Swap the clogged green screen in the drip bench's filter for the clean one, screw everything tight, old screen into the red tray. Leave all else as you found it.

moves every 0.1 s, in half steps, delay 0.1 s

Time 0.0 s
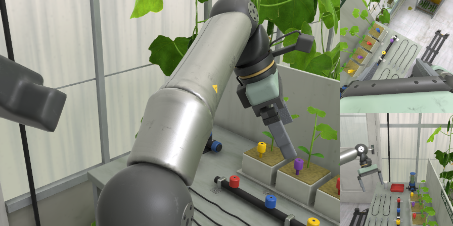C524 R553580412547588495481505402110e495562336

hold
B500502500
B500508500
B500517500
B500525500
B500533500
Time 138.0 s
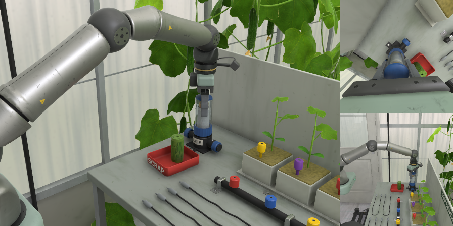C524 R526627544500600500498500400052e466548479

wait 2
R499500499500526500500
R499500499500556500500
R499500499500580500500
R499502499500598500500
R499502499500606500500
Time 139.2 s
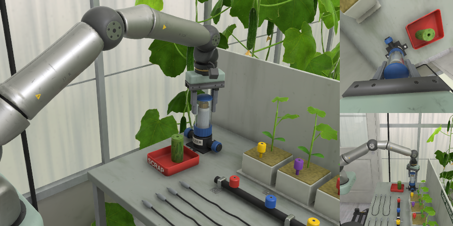C524 R526627543500600500402500481052e461548484

R500502500500604500500e483506517
R501502499500604500500
R503502500500606500500
R503502500500606500500
R503502500500604500500
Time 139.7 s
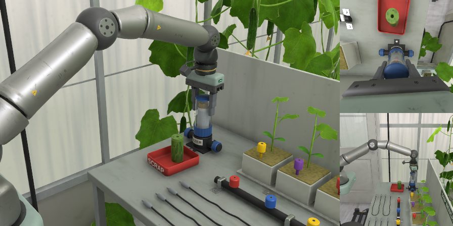C524 R525627544500600500431500573052e457549488

R503500500500604500500
R503500500500604500500
R501502499500606500500
R503502497500606500500
R503502497500606500500
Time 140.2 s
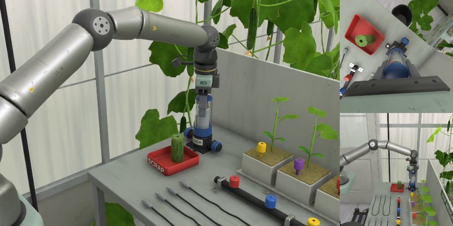C524 R525627544500600500524500597052e454551491

R503502497500604500500e486512517
R503502497500604500500
R503502497500606500500
R503502497500606500500
R501502496500606500500
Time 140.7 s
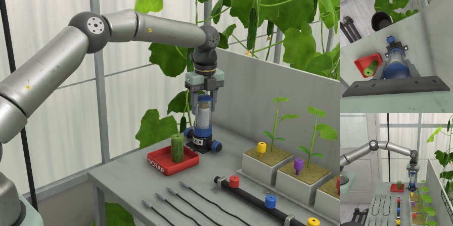C524 R526627544500600500597500523052e450554496

R501502496500602500500
R501500496500586500500
R500500497500568500510
R500500497500538500500
R500500497500512500500
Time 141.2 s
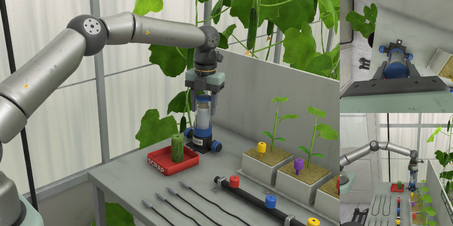C524 R526628544500600500587500450054e449556498

hold
hold
hold
hold
R500500500500474500500
R500500500500444500500
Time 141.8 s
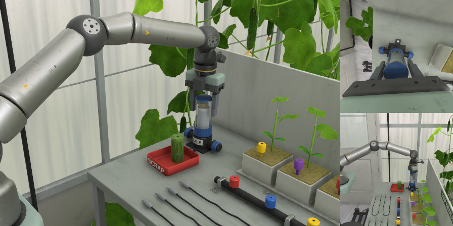C524 R526628544500600500585500448062e448555498

R501500499500420500500
R500500500500404500500e507492493
R500500500500398500500
R500500500500396500500
R500500500500396500500
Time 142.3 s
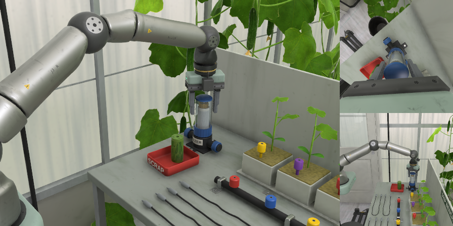C524 R526628544500600500596500528062e450553496

R500500500500396500500
R500500500500396500500
R500500500500396500500
R500500500500396500500
R500500500500396500500e508496491
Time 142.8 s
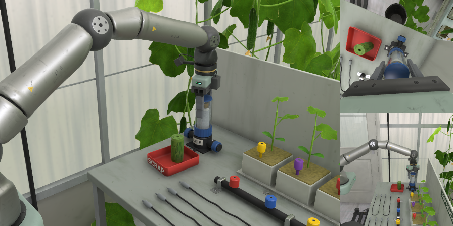C524 R526628544500600500529500596062e454551492

R501500499500396500500
R500500500500396500500
R500500500500396500500
R500500500500396500500
R500500500500396500500
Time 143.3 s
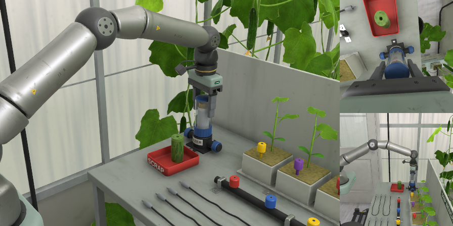C524 R526628544500600500436500577062e457549488

R500500500500396500500
R500500500499396499500
R500498500499396499500
R500500500500396500500
R500500500500396500500
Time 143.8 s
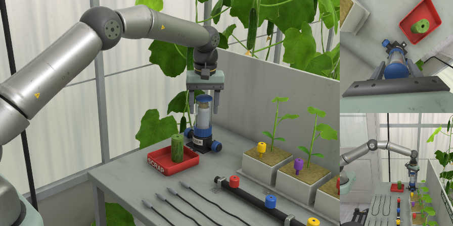C524 R526627544500600500401500488062e460548484

R500500500500396500500e508500491
R500500500500396500500
R500502500500396500500
R500500500500398500500
R500500500500414500500
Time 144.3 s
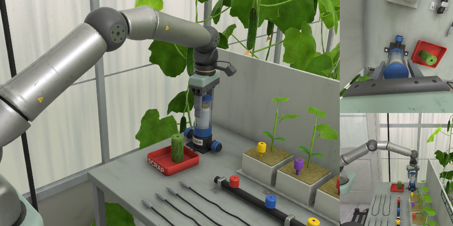C524 R526628543500600500464500407062e464548480

R500500500500434500500
R501500499500462500500
R500500500
hold
R500500500500500500478
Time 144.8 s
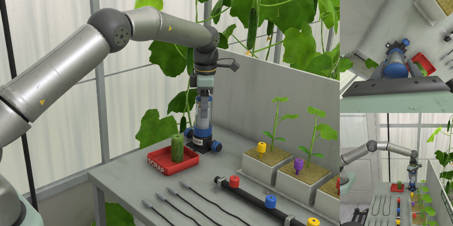C524 R526628543500600500495500400062e466548479

R500500500
hold
hold
hold
hold
R499500499500528500500
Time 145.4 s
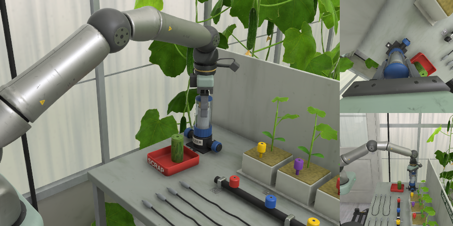C524 R526628544500600500496500400052e466548479

R499500499500558500500
R499500499500580500500
R499500499500596500500
R499500499500606500500
R500500500500606500500
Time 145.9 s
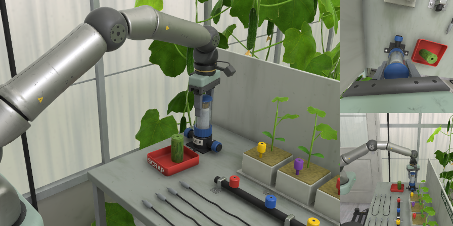C524 R526628544500600500435500424052e464548481

R500500500500606500500
R500500500500606500500
R500500500500604500500
R500500500500604500500e485504519
R500500500500606500500
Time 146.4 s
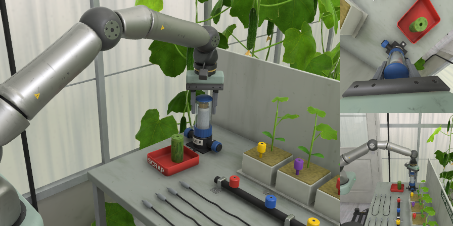C524 R526628543500600500401500514052e460548485

R500500500500606500500
R501500499500604500500
R503500500500604500500
R503500500500604500500
R503500500500604500500
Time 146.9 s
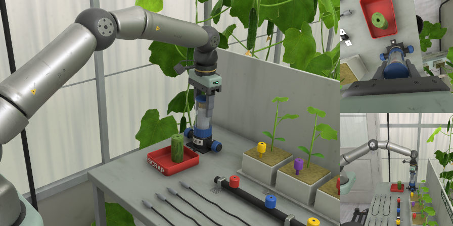C524 R525628544500600500458500591052e456550489

R503500500500604500500
R501500499500604500500
R501500499500606500500e485508516
R503500497500606500500
R503500497500606500500
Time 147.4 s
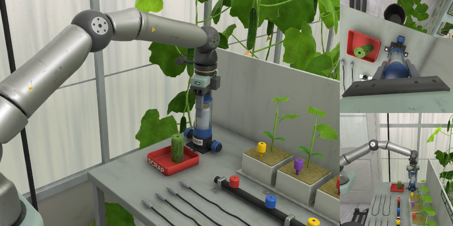C524 R525628544499600500553500585052e453551492

R503500497500604500500
R503500497500604500500
R503500497500602500500
R503500497500588500500
R501500496500570500500
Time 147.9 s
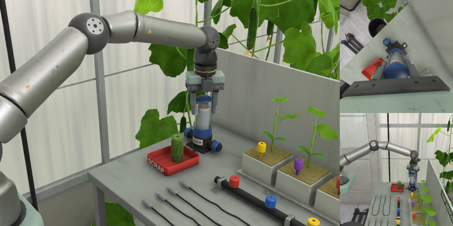C524 R526628544500600500600500498052e450554496

R501500496500556500500
R501500496500546500500
R500500497500536500500
R501500499500530500500
R501500499500522500500
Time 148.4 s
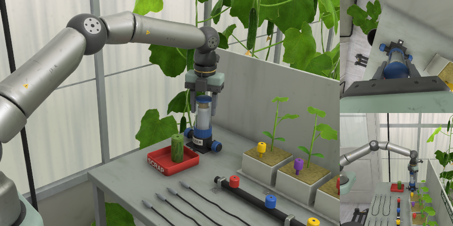C524 R526628544500600500593500462053e449555497

hold
hold
R501500499500504500526
hold
hold
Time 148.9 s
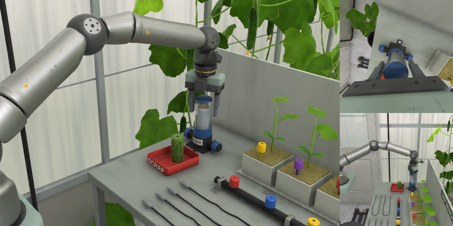C524 R526628543500600500591500459078e449555497

hold
R499498501
R500480500
R500458500
R500436500e498488496
